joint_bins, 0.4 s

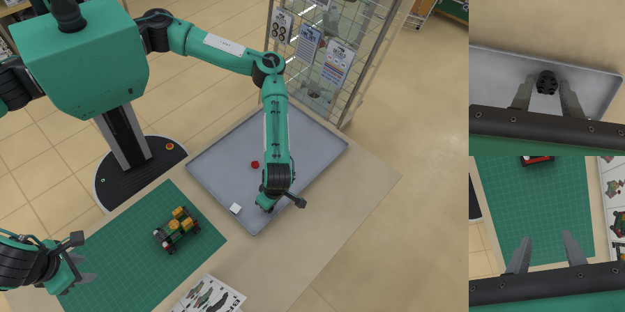R joints 111 47 -110 88 -63 78 118, 643 -262 214, -3 26 -97, 99 14 1, 46. L joints 83 37 -94 72 87 -80 46, 712 274 26, 0 0 -100, 18 -98 0, 39. Torso joints 563. Base. Camera 977 -63 963, -45 32 -84, 56 83 1

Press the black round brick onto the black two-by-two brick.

128 128 128 128 128 128 128 106 128 128 128 128 128 128 128 0 128 128 128 128
